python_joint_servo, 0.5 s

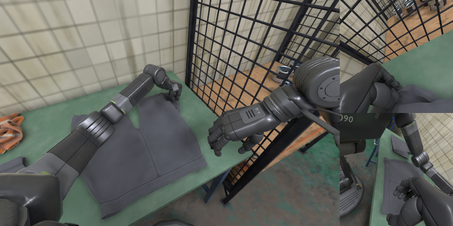R joints 67 32 -44 118 102 -95 -25, 328 -59 1013, 0 0 -100, -30 95 0, 44, tips 15 18 124, 21 76 125, 4 76 125, -13 77 121, -27 79 109. L joints 61 23 -42 61 52 -64 -9, 667 180 837, 0 0 -100, -87 49 0, 0, tips 14 -37 125, 21 -52 126, 4 -51 126, -12 -47 122, -28 -49 110. Torso joints 264. Base. Head 17 43. Camera 103 25 1354, 65 22 -73, 30 -96 -2
right.servo_j([1.173, 0.551, -0.762, 2.067, 1.773, -1.653, -0.443])
right.gripper.move(0.044)
right.move_thumb(0.015, 0.018, 0.124)
right.move_index(0.021, 0.076, 0.125)
right.move_middle(0.004, 0.076, 0.125)
right.move_ring(-0.013, 0.077, 0.121)
right.move_little(-0.027, 0.079, 0.109)
left.servo_j([1.067, 0.395, -0.726, 1.063, 0.912, -1.118, -0.158])
left.gripper.move(0.000)
left.move_thumb(0.014, -0.037, 0.125)
left.move_index(0.021, -0.052, 0.126)
left.move_middle(0.004, -0.051, 0.126)
left.move_ring(-0.012, -0.047, 0.122)
left.move_little(-0.028, -0.049, 0.110)
torso.move(0.264)
base.move(0.000, 0.000, 0.000)
head.move(0.301, 0.749)

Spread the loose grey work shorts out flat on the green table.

right.servo_j([1.173, 0.551, -0.762, 2.069, 1.773, -1.653, -0.441])
right.gripper.move(0.043)
right.move_thumb(0.015, 0.017, 0.124)
left.servo_j([1.061, 0.404, -0.718, 1.095, 0.903, -1.112, -0.136])
left.move_thumb(0.021, -0.079, 0.102)
left.move_index(0.019, -0.027, 0.114)
left.move_middle(0.005, -0.039, 0.119)
left.move_little(-0.028, -0.050, 0.110)
